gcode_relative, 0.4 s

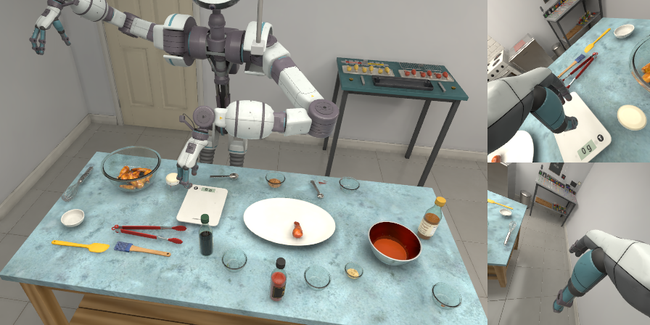R 192 -740 448, 1 0 -100, 94 -34 1, 119, tips 21 -14 152, 30 130 154, 6 130 155. L 585 43 146, -10 -1 -99, -98 15 10, 44, tips 21 -26 153, 29 -90 154, 5 -90 154. Base. Camera 1605 468 1060, -78 -16 -61, -22 97 3

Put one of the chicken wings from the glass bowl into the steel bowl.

T2 G91 G1 X-16.5 Y-107.2 Z2.7 A3.0 B0.8 C-25.6 S43.2
